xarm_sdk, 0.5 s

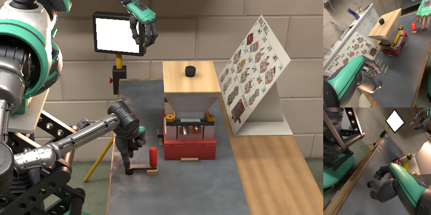R 333 -195 64, 8 -1 -100, 1 100 -1, 40, tips 15 19 124, 24 74 126, 7 74 125, -10 40 66, -21 39 60. L 377 244 236, -1 -1 -100, -82 57 0, 20, tips 15 -29 124, 23 -65 125, 6 -64 125, -10 -41 66, -21 -39 59. Base. Camera 386 -1327 858, 3 87 -49, 100 -3 0
right.set_servo_cartesian([332.8, -195.0, 64.3, -179.5, 4.5, 179.7])
right.set_gripper_position(353)
right.move_thumb(14.7, 19.2, 124.3)
right.move_index(23.7, 74.0, 125.6)
right.move_middle(6.6, 74.2, 125.5)
right.move_ring(-10.1, 40.1, 66.0)
right.move_little(-21.2, 38.8, 59.7)
left.set_servo_cartesian([377.2, 244.1, 235.6, 179.9, -0.7, -125.0])
left.set_gripper_position(180)
left.move_thumb(14.7, -29.3, 123.8)
left.move_index(23.4, -64.7, 125.1)
left.move_middle(5.9, -64.4, 125.2)
left.move_ring(-9.8, -40.7, 65.8)
left.move_little(-21.1, -39.4, 59.3)
base.move(0.0, 0.0, 0.0)

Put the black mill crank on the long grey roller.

right.set_servo_cartesian([334.4, -190.2, 51.5, -179.5, 4.5, 179.7])
right.set_gripper_position(350)
right.move_thumb(14.5, 19.2, 124.3)
right.move_index(23.7, 73.8, 125.1)
right.move_middle(5.9, 74.0, 125.0)
right.move_ring(-10.1, 40.2, 65.9)
right.move_little(-21.4, 39.3, 59.3)
left.set_servo_cartesian([377.4, 244.0, 235.7, 179.9, -0.7, -125.0])
left.move_thumb(14.6, -29.2, 123.9)
left.move_index(23.3, -65.1, 125.1)
left.move_ring(-9.8, -40.5, 65.0)
left.move_little(-21.3, -39.4, 59.1)
base.move(0.0, 0.2, 0.0)
